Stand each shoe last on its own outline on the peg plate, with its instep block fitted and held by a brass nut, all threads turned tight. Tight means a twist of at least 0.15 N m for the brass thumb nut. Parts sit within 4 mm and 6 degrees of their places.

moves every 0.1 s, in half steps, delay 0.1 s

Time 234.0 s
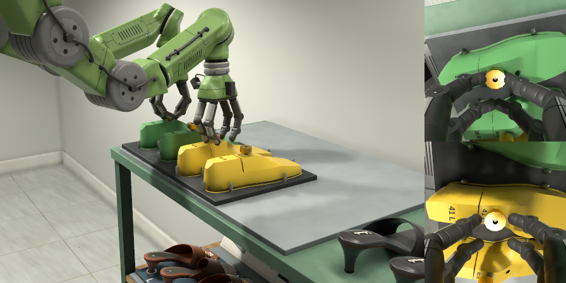C517 R506593566504600495573501568033t519476647i518524647m482524647r482476647e454551513 L474593616503600493593500537019t518517646i518482646m482495641r482506641e407546581

hold
hold
hold
L499494498
hold
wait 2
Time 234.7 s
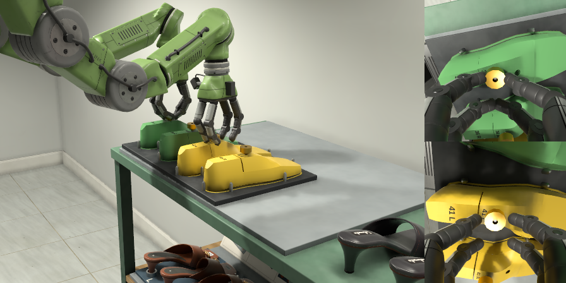C517 R506593566504600494573501568033t519476647i518524647m482524647r482476647e454551513 L474592615503600493593500536019t518517646i518482646m482495641r482506641e407546581

hold
hold
hold
hold
hold
hold
Lt500476489i500535481m500519489r500480489
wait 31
L498496499501512502500
L498496499501524502500
L495494497500532500500
L493494498500538500500
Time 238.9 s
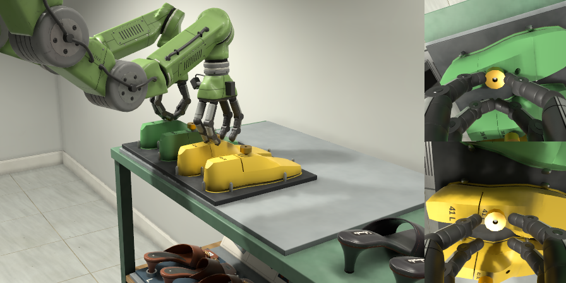C517 R506593566504600495573501568033t519476647i518524647m482524647r482476647e454551513 L473593615501600493597501525019t518517646i518482646m482495641r482505642e407545581

L493496498502540499500
L493496498502540499500
L493494498500538500500
L493494498500538500500
L493496498500540500500
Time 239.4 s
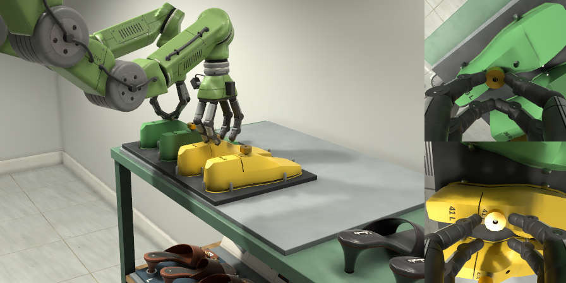C517 R506593566504600495573501568033t519476647i518524647m482524647r482476647e454551513 L472592615499600492599500490019t518517646i518482646m482495641r482505642e407543581

L494496500502540499500
L494496500502540499500
L494496500500540500500
L494496500500538500500
L494494500500538500500
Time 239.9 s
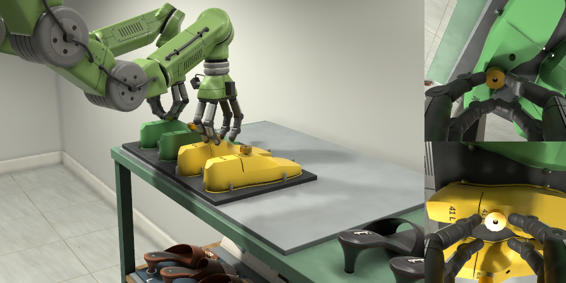C517 R506593566504600494573501568033t519476647i518524647m482524647r482476647e454551513 L470593616496600493589500454019t518517646i518482646m482495641r482505642e407541581

L494494502502540499500i500536480
L494496502502540499500
L494496502500538500500
L496496501500538500500
L496494501499540498500
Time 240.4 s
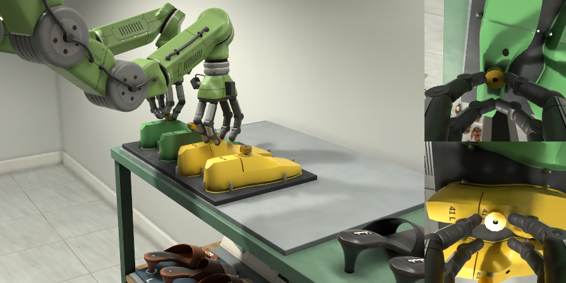C517 R506593566504600495573501568033t519476647i518524647m482524647r482476647e454551513 L469592617494600495567500426019t518517646i518482646m482495641r482505642e406539580

L496496501499540498500
L497496503502538499500
L497496503502536499500
L498494501500524500500
L499498496500486500500
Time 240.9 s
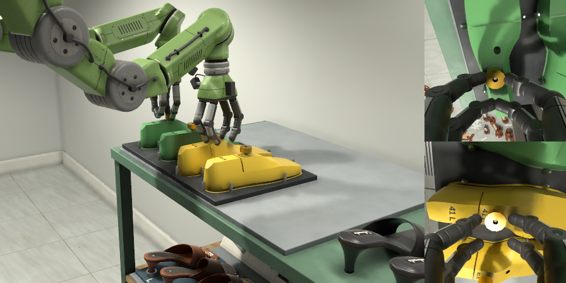C517 R506593566504600494573501568033t519476647i518524647m482524647r482476647e454551513 L468593618493600497537500407019t518517646i518482646m482495641r482505642e406537580

hold
hold
hold
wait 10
Lt501477490
hold
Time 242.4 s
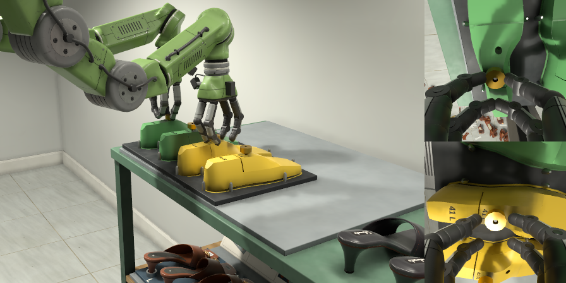C517 R506593566504600495573501568033t519476647i518524647m482524647r482476647e454551513 L468593618493600497545500411019t518517646i518482646m482495641r482505642e406538580

hold
hold
hold
hold
hold
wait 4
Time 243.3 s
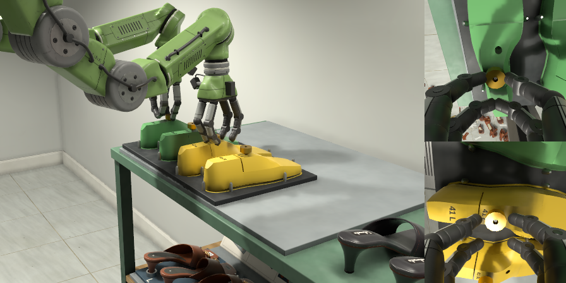C517 R506593566504600495573501568033t519476647i518524647m482524647r482476647e454551513 L468593618493600497545500411019t519517647i518482646m482495641r482505642e406538580

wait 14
Lt499477489i501536479
hold
Li501536479
Li501536479
Li501536479
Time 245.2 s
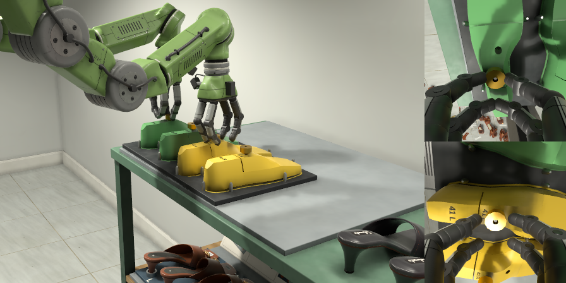C517 R506593566504600495573501568033t519476647i518524647m482524647r482476647e454551513 L468593618493600497545500411019t518517646i518482646m482495641r482505642e406538580

Li501536479
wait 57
Lt501477489i499536479
Li499536479
Li499536479
Li499536479
Li499536479
Li499536479
Li499536479
Li499536479
Li499536479
hold
hold
hold
hold
hold
hold
hold
hold
hold
hold
hold
hold
hold
hold
hold
hold
hold
hold
hold
hold
hold
hold
hold
hold
hold
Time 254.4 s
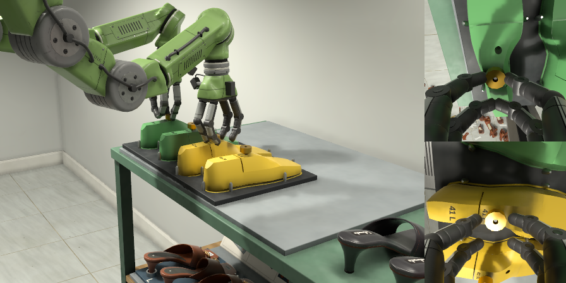C517 R506593566504600495573501568033t519476647i518524647m482524647r482476647e454551513 L468593618493600497545500411019t518517646i518482646m482495641r482505642e406538580

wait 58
Lt500481492i501530484m500516491r500484491
L501496498501496498500t500493497i500512495m500506497r500494497
L503496495501472498500t500501500i500500501m500499500r500501500
L504496493500442500500t500501500i500499500
L508498490500416500500t500501500i500499500m500499500r500501500
L511498489500398500500t500502500i500498499m500498500r500502500
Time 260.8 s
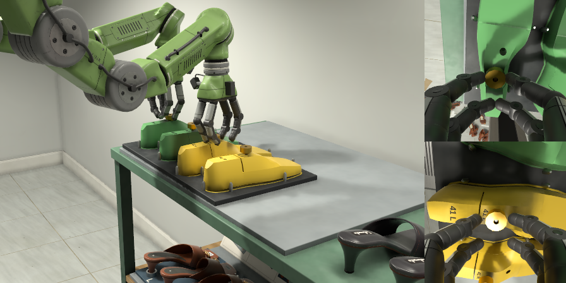C517 R506593566504600495573501568033t519476647i518524647m482524647r482476647e454551513 L469592617495600495569500428023t518519647i518480647m482493642r482507642e406539580

L512498490500390500500t500505500i500496500m500494501r500506501
L513498494500390500500i500495500m500489503r500511503
L514498498500390500500t500502500i500496500m500488504r500512503
L513498501500390500500i500499500m500490503r500509503
L513498503500388500500i500502500m500493502r500506502
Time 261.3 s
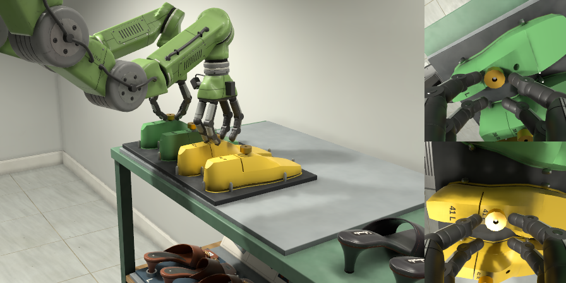C517 R506593566504600495573501568033t519476647i518524647m482524647r482476647e454551513 L473592616501600493598500520033t518524647i518475646m482482645r482518645e407544581

L512500505500390500500i500502500
L511498509500390500500
L507498511500392500500r500501500
L503498510500406500500r500501500
L500498508500426500500t500496499i500502500m500502500r500497500
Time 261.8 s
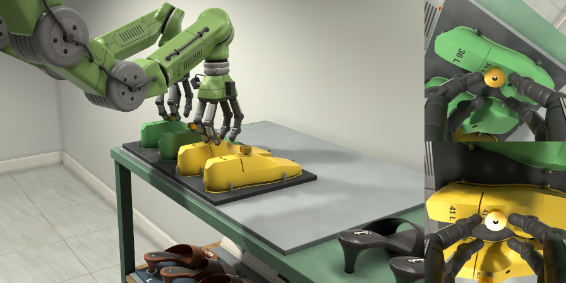C517 R506593566504600495573501568033t519476647i518524647m482524647r482476647e454551513 L477592618506600497536500593031t518524647i518476646m482477646r482523646e408548581

L499498504500458500500t500494499i500505500m500504500r500495500
L498498501500484500500t500495500m500504500
Lt500496500i500505500m500504500r500496500
Lt500498499i500503499m500503499r500497499
Lt500490496i500516494m500515495r500485494
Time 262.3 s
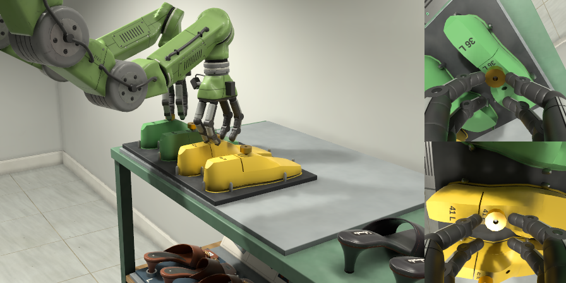C517 R506593566504600495573501568033t519476647i518524647m482524647r482476647e454551513 L477592619507600499510501600023t518519647i518480647m482482646r482518646e408549582

Lt500481491i500528487m500526488r500474487
Lt500477489i500533483m500529484r500471484
L499498498m500519489r500481489
L499498498502502499500t500475488i500533482m500520488r500480489
Lm500520489
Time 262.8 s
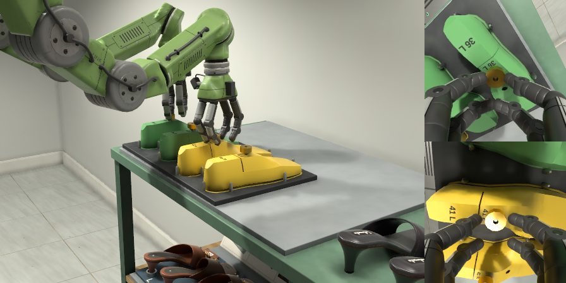C517 R506593566504600495573501568033t519476647i518524647m482524647r482476647e454551513 L477592619507600499510501599019t518517646i518483646m482494641r482505641e408549582

L499498498500504500500t500476489
L499498496500508500500
L498496494500524500500
L498498492500542500500
L495498489500562500500
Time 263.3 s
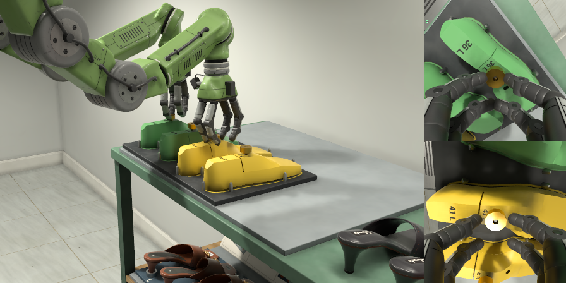C517 R506593566504600495573501568033t519476647i518524647m482524647r482476647e454551513 L477592619507600498523500597018t518517646i518482646m482494642r482504641e408549581

L492496488500576500500
L492498488500586500500
L490498488500590500500
L489496491500586500500
L488498493500580500500
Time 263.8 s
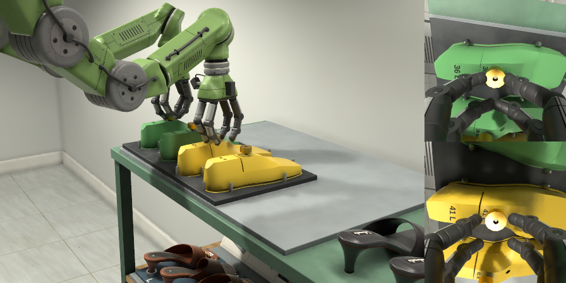C517 R506593566504600495573501568033t519476647i518524647m482524647r482476647e454551513 L475592616504600494583500556018t518517646i518482646m482494642r482504641e408547581

L488498495500572500500
L491496496500562500500
L491496498500552500500
L493498498502544499500
L493498498502536499500
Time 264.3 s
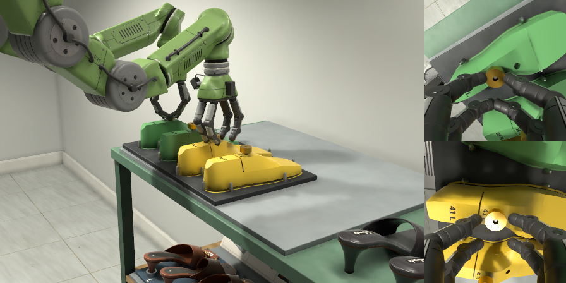C517 R506593566504600495573501568033t519476647i518524647m482524647r482476647e454551513 L472592615500600493600500501018t518517646i518482646m482494642r482504641e407544581

L495496497500528500500
L498498499500516500500
hold
hold
Lt500482492i500527488m500516492r500485492
Lt500494498i500510497m500506498r500495498
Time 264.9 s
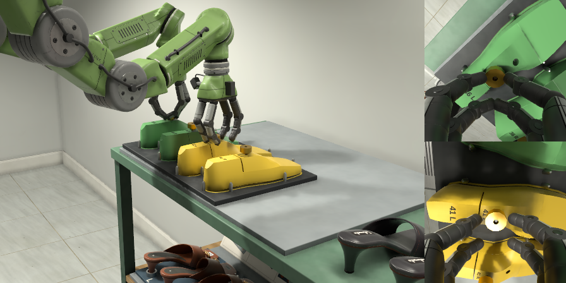C517 R506593566504600495573501568033t519476647i518524647m482524647r482476647e454551513 L472592616499600494599500485020t519517646i518481646m482493643r482505642e407543581

Lt500501500i500499500m500499500r500501500
Lt500501500r500501500
Lt500502500i500499500m500498500r500501500
Lt500502500i500499500m500498500r500502500
L498498499t500506500i500496500m500493501r500508501
Lt499505500i500495500m500489502r500513503
Lm500488503r500513504
Li500499500m500491503r500510503
Li500501500m500494502r500506502
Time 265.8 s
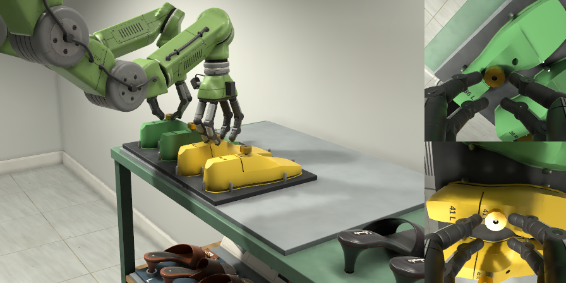C517 R506593566504600495573501568033t519476647i518524647m482524647r482476647e454551513 L472592616499600494599500484033t518524646i518475647m482482644r482517645e407543581

Lr500504501
hold
Lm500499500
Lm500499500
hold
hold
L498500499
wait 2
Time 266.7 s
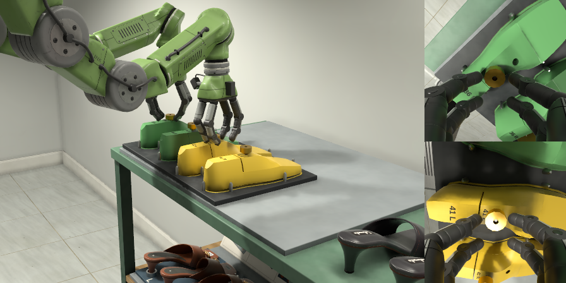C517 R506593566504600495573501568033t519476647i518524647m482524647r482476647e454551513 L472592616499600494599500484033t518524646i518476647m482476646r482524647e407543581

hold
L499498498500488500500
L502498499500478500500
L502498499500472500500
L502500499500474500500
L500498500500484500500
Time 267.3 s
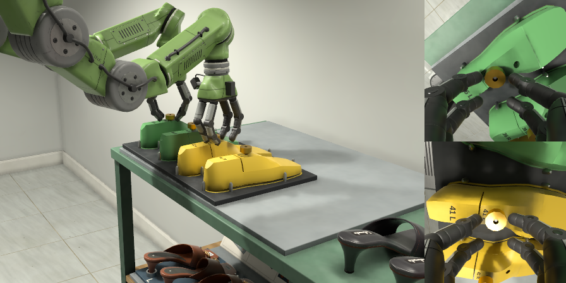C517 R506593566504600495573501568033t519476647i518524647m482524647r482476647e454551513 L472593616499600493600500498033t518524646i518476647m482476646r482524647e407544581

hold
L499498498
Lt500498500i500503500m500502500r500497500
Lt500496500i500505500m500505500r500495500
Li500505500
Lt500496500i500505500m500505500r500495500
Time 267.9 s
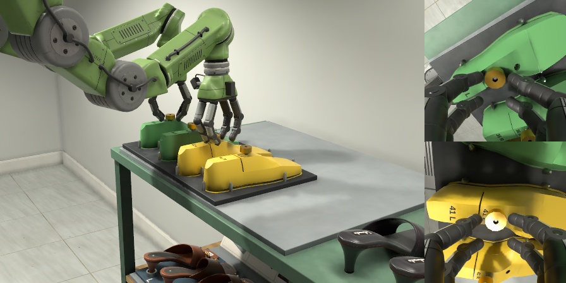C517 R506593566504600495573501568033t519476647i518524647m482524647r482476647e454551513 L473593616500600493600501505029t518522646i518478647m482477646r482522647e407544581

Lt500496500i500504500m500504500
Lt500499501i500501500m500501500r500499500
Lt500493498i500514495m500512496r500488496
Lt500484493i500527488m500524489r500476489
Lt500477488i500535481m500531483r500469482
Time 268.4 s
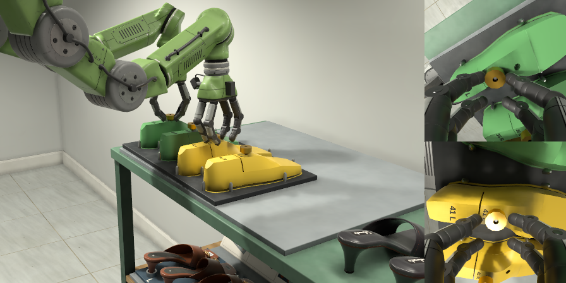C517 R506593566504600495573501568033t519476647i518524647m482524647r482476647e454551513 L473593616500600493600501505022t518519647i518481647m482484646r482516646e407544581

Lm500522487r500478487
L498496499500502500500t501476489i500536481m500522488r500478488
Lm500521488
L498496499502506499500
L495498497501514498500t500476489r500478487
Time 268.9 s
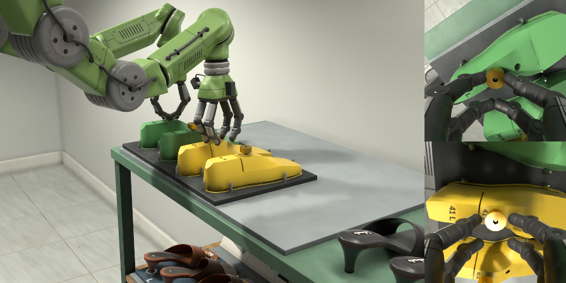C517 R506593566504600495573501568033t519476647i518524647m482524647r482476647e454551513 L472593616500600493600501504019t518517646i518482646m482495642r482505642e407544581

L495498497499524498500
L494496500500532500500
L494498500500536500500
L494498500500538500500
L494498500500538500500
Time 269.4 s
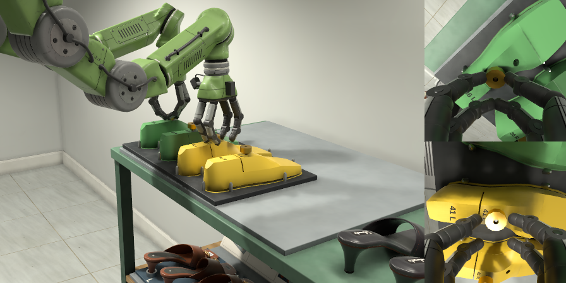C517 R506593566504600495573501568033t519476647i518524647m482524647r482476647e454551513 L471593616499600493598500481018t519517646i518483646m482495642r482505642e407543581

L494498500502536499500
L494498502502534499500
L496498501500530500500
L496496499500524500500
hold
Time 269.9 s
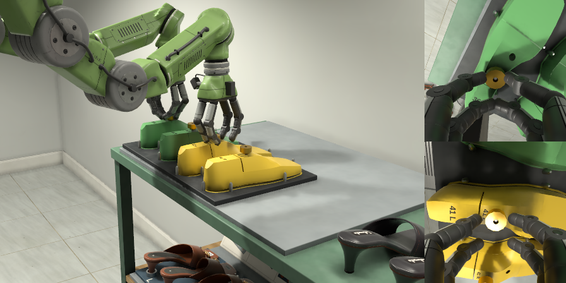C517 R506593566504600495573501568033t519476647i518524647m482524647r482476647e454551513 L470593616497600494588500452018t520517646i518483646m482495642r482505642e406541581

L498498499
L499498498500502500500i501536481
Lt498476488i502535481
Li502535481
Li502536481
Li502536481
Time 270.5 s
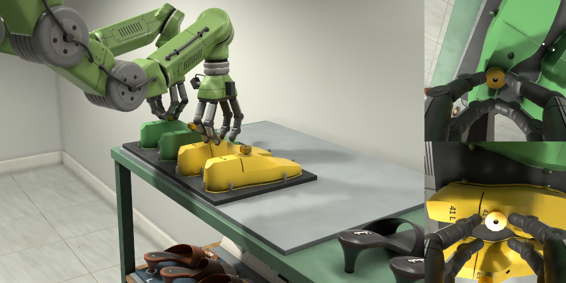C517 R506593566504600495573501568033t519476647i518524647m482524647r482476647e454551513 L470593617496600494585500448018t520517646i518482646m482495642r482505642e406541581

Li502536481
Lt499482492i502528487m500517491r500483491
Lt500494498i501510497m500506498r500494498
Lt500501500i500499500m500499500r500501500
Lt500501500i500499500
L498498499t499502500i500499500m500499500r500501500
Lt500502500i500499500m500498500r500502500
Lt500506500i500495500m500492501r500508501
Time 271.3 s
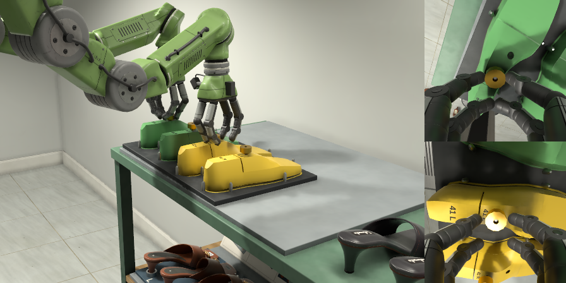C517 R506593566504600495573501568033t519476647i518524647m482524647r482476647e454551513 L470592617496600494585500447024t519520646i518480647m482492643r482507643e406541581

Lt499506500i500495499m500488502r500513502
Lt499503500i500497499m500488503r500513503
Li500499500m500491503r500510503
Lm500494502r500506502
hold
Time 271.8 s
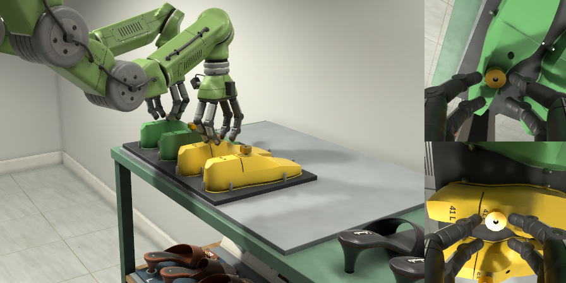C517 R506593566504600495573501568033t519476647i518524647m482524647r482476647e454551513 L470592617496600494585500447033t519525646i518475646m482479646r482522646e406541581

Lm500498500r500502500
hold
Lm500499500
hold
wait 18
R499472496500494500500 L499472496500494500500
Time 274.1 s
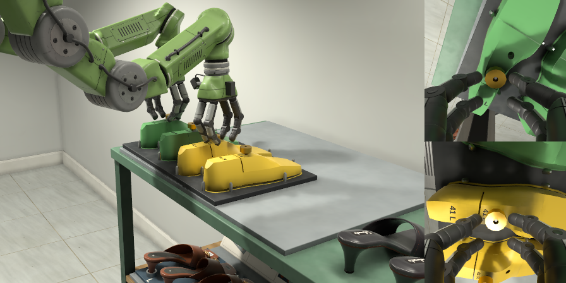C517 R506593566504600495573501568033t519476647i518524647m482524647r482476647e454551513 L470592617496600494585500447033t519525646i518475647m482476646r482524646e406541581

R500448494501482502500 L501450496502484501500
R503452489499450504500 L504452491503454503500
R505474482495418505500t500498500i500502500m500502500r500498500 L506470484504422505500t500501500i500499500m500498500r500502500
R507490479495402505500 L510482483505404505500
R507496479496400507500e503492497 L512492482506400507500e513504496
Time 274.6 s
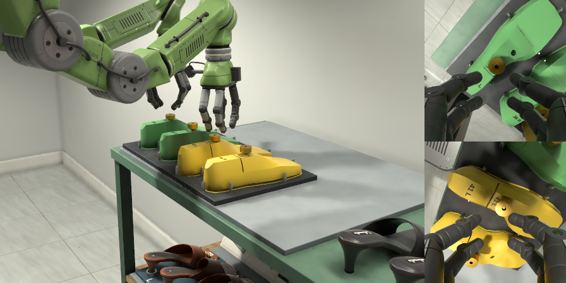C517 R507584563504600495537504593034t519475647i518525647m482525647r482475647e455547513 L471584615496600495599503486034t519525646i518475647m482475646r482525647e408538580

R507500479496398507500 L512494482506400507500i500499500e513500496
R509500479496396507500e503494495 L510496483505400505500e511498495
R507500479498398507500e505500496 L510496483507400502500e509496493
R507500479498398507500e505506496 L510496483507400502500e509498493
R506500478498398507500e506504498 L510494483507400502500e511498495
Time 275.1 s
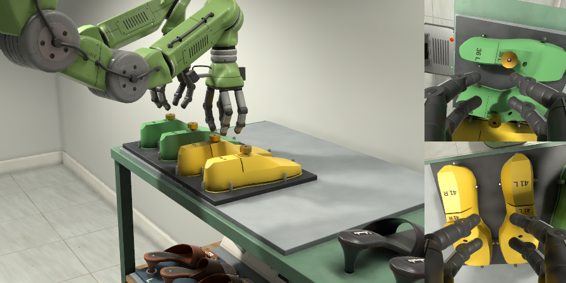C517 R509585558502600495446506584036t519474647i518526647m482526647r482474647e455546510 L475583610496600497570505571036t519526646i518474647m482474646r482526647e410539578

R506500478498398507500e505504496 L510496483507400502500e511496495
R509498479500396506500e503504497 L510496483505398503500e511498495
R507500479500396508500e506502498 L510494483505398503500e512500497
R507500479500398508500e506502498 L510494483507400502500e511498495
R507500479500398506500 L510496483509400502500e509498493
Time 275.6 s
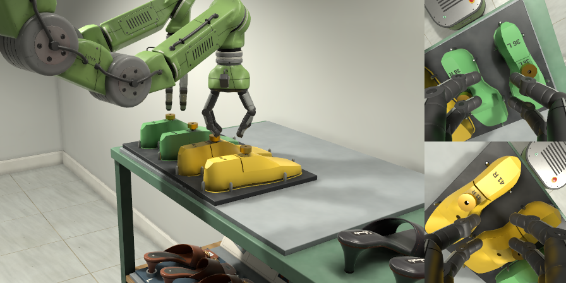C517 R511585553500600495400501504036t519474647i518526647m482526647r482474647e456547507 L478582606495600499484500599036t519526646i518474647m482474646r482526647e412538577

R506500478500398506500e501496496 L510496483506400500500e509498493
R504500478500398506500e503502497 L510494483506400498500e509496495
R507500479502398508500e504506499 L508496483506400498500e509500495
R507500479502396508500e508504498 L508496483508400500500e511500495
R507500479502396508500e506504498 L510496483508400500500e511498495
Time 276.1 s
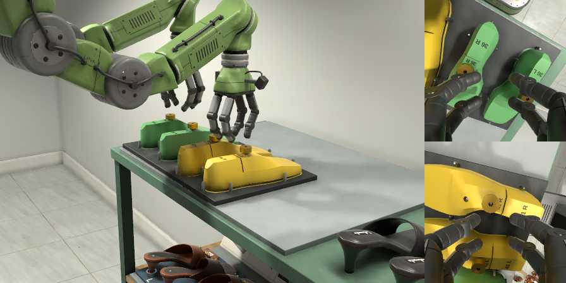C517 R513586548498600495438495422036t519474647i518526647m482526647r482474647e457548505 L481581602495600501411495546036t519526646i518474647m482474646r482526647e413538575

R507498479504398507500e505502496 L510494483508400498500e511498495
R507498479504398507500e505500495 L508496483507398496500e509500495
R505500480504398507500e505502496 L508498483507400496500e509500495
R505500480504400507500e505500496 L508504483507404496500e511504495
R505500482504404507500 L508512485507410496500
